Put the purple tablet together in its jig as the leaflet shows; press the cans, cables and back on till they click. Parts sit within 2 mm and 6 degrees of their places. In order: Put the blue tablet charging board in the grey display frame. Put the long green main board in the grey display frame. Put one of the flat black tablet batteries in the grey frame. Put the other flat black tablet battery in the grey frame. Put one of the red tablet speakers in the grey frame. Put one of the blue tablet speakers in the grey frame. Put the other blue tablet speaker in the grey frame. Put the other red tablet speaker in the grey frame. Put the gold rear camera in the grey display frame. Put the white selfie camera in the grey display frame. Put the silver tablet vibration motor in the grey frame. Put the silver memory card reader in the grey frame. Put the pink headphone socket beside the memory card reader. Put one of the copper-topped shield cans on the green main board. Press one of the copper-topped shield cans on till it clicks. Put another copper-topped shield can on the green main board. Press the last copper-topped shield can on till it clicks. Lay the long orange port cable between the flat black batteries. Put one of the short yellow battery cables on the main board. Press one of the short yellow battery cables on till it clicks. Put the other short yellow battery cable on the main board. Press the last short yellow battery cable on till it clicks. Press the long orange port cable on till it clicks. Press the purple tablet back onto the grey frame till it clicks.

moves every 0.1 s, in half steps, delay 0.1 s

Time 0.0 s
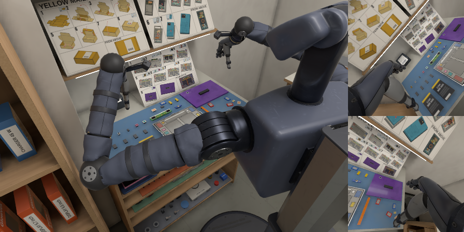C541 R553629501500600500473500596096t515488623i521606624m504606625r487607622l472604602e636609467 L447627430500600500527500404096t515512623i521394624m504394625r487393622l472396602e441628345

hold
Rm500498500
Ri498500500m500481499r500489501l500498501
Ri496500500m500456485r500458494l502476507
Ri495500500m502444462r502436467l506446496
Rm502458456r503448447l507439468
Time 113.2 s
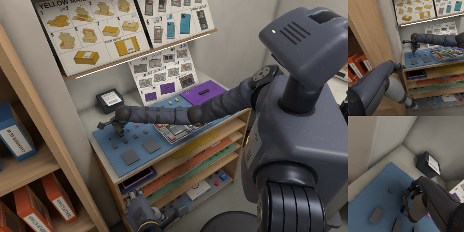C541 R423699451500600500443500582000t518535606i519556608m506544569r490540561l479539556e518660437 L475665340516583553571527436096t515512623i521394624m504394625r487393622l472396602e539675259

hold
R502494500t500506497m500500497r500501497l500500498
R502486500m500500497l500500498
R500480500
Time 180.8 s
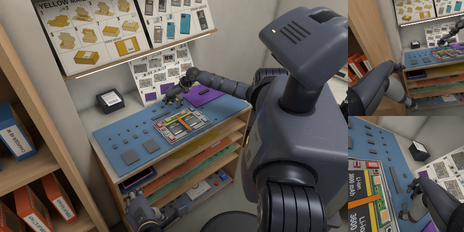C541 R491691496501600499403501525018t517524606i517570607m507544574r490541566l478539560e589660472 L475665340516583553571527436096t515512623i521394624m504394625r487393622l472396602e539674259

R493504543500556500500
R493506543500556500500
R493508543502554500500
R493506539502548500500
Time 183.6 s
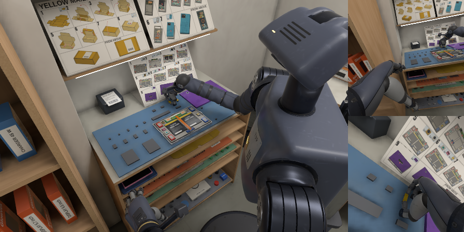C541 R486699511500600500443500582012t518528606i518565608m507544574r490541566l478539560e574669464 L475665340516583553571527436096t515512623i521394624m504394625r487393622l472396602e539675259

Rt500499499i500499499l501500499
Rt500502498i500497498m500500497r500500497l501500498
Rt500504498l501500497
Rt500505499i500496499m500500497r500500497
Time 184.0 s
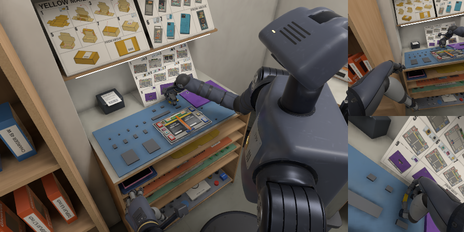C541 R486699511500600500443500582012t517528606i518565607m507544572r490541564l479539558e574669464 L475665340516583553571527436096t515512623i521394624m504394625r487393622l472396602e539675259

Ri501495499m500500497r500500497l501500497
Rm500500497r500500497
Ri501495498m500500497l500500498
Rm500500497r500500497l500500498
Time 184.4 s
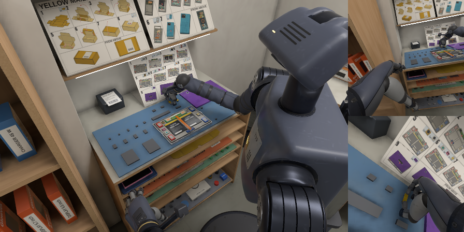C541 R486699511500600500443500582011t517528607i518565608m507544569r490540561l479539555e574669464 L475665340516583553571527436096t515512623i521394624m504394625r487393622l472396602e539675259

hold
R500494500m500500497r500501497l500501498
R500486500
R500480500m500500497l500501498
R500478494
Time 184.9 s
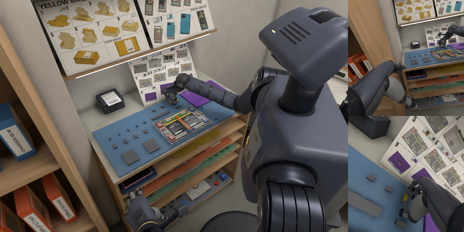C541 R486698511500600500443500582011t517528607i518565608m507544565r490541558l479540553e574669465 L475666340516583553571527436096t515512623i521394624m504394625r487393622l472396602e539675259

R504476472m500501498r499501499l500501499
R506476447500502500500
R509482431
R511488425500502500500t501504498r500502499
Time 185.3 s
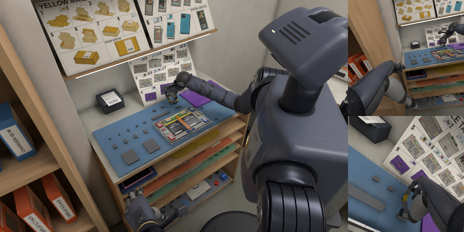C541 R487692503500600500444500583012t517528607i518565608m507545563r490542556l478541551e576670463 L475665340516583553571527436096t515512623i521394624m504394625r487393622l472396602e539675259

R511494425500504500500
R509500425
R509506425500504498500
R509508425
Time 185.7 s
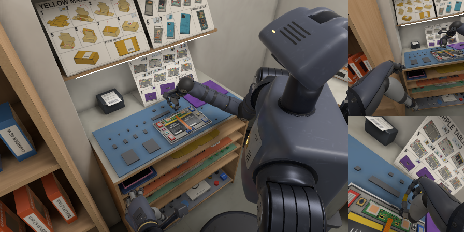C541 R490691489500600500445499584012t518528607i518565608m507545563r490543556l478542551e578674458 L475665340516583553571527436096t515512623i521394624m504394625r487393622l472396602e539675259

R507510433498502500500
R506510447498502500500
R506508466
R503504480
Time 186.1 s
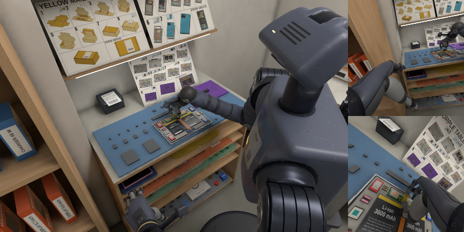C541 R492693474500600500447500585012t518528607i518564608m507545563r490543556l478542551e579678451 L475665340516583553571527436096t515512623i521394624m504394625r487393622l472396602e539675259

R501502492
hold
hold
hold
hold
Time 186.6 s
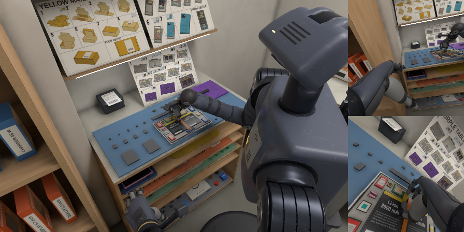C541 R492694472500600500447500585012t518528607i518564608m507545563r490543556l478542551e579678450 L475665340516583553571527436096t515512623i521394624m504394625r487393622l472396602e539675259

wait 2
R500504500
R500508500500496500500
R500510500
R500506500
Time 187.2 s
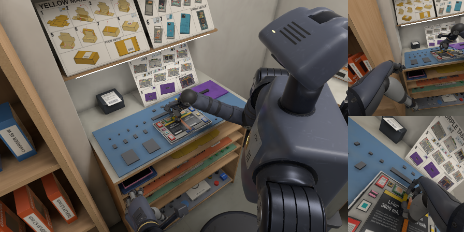C541 R492695472500600500446500584012t518528607i518564608m507545563r490543556l478542551e580678450 L475665340516583553571527436096t515512623i521394624m504394625r487393622l472396602e539675259

R500504500
R500504500t499503498i500496498
Rt500501499i500499499
Rt500499500i500501500
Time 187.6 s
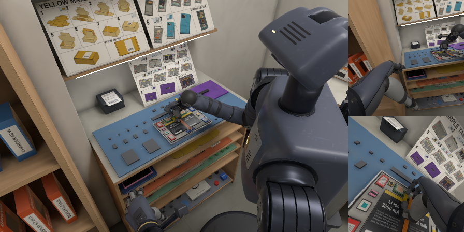C541 R492696472500600500446500584012t518528607i517565608m507545563r490543556l478542551e580678450 L475665340516583553571527436096t515512623i521394624m504394625r487393622l472396602e539675259

Rt500497500i500502500
Ri500503500
Rm500499503r500498502l500499502
Rm500499506r500499503l501497503
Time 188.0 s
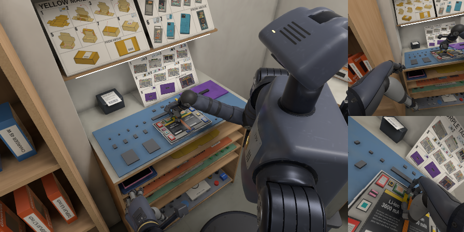C541 R492696472500600500446500584016t518525607i517567608m507545563r490543556l478542551e580678450 L475665340516583553571527436096t515512623i521394624m504394625r487393622l472396602e539675259

Rt499500500m500500507r500498507l501498505
Rm500500506r500500505l500499503
Rm500500505r500499502l500500502
Rm500499504r500500502l500500502
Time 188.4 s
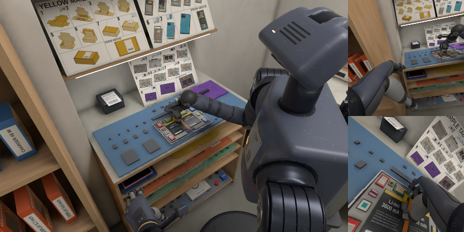C541 R492696472500600500446500584016t517525607i517568608m507544571r490541562l478539556e580678450 L475665340516583553571527436096t515512623i521394624m504394625r487393622l472396602e539675259

R500498500r500500502l501499502
R500494500r500500502l501500502
R500492500r500500502l501500502
R502492500
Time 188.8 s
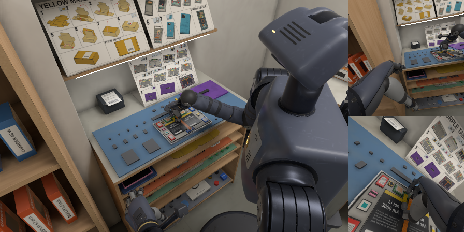C541 R492695472500600500446500584015t517525607i517568608m507543574r490541564l479539558e580678450 L475665340516583553571527436096t515512623i521394624m504394625r487393622l472396602e539675259

R504496500r500499501l500500501
Rr500499501
hold
Rt500505500i500496500
Ri500495500
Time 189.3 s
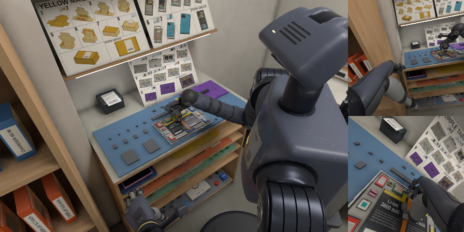C541 R492694472500600500446500584015t517525607i517568608m507543574r490540566l479539559e580678450 L475665340516583553571527436096t515512623i521394624m504394625r487393622l472396602e539675259

Ri500495500
Rt500503500i500495500
Ri500495500
Rt500502500i500495500
